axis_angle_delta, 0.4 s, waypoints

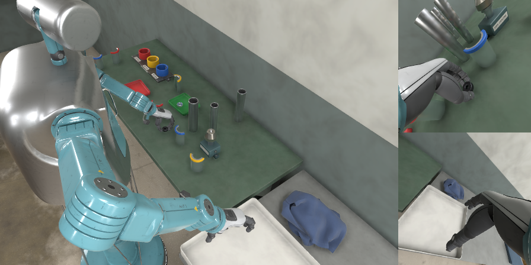R 345 -450 1135, 0 0 -100, 100 0 0, 96, tips 15 -12 123, 21 106 124, 4 106 125. L 354 261 880, 0 0 -100, -100 -9 0, 23, tips 15 -27 124, 24 -65 125, 7 -64 126. Base. Camera 102 -810 1974, 26 65 -72, 93 -35 2

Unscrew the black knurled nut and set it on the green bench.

left position: 0.0 0.0 -1.7; rotation: 0.42 -0.88 -0.21 0.1; gripper: 0.8; thumb: 0.0 -0.9 -0.2; index: -0.1 0.3 -0.1; middle: 0.0 0.5 -0.2
base: 0.0 0.0 0.0
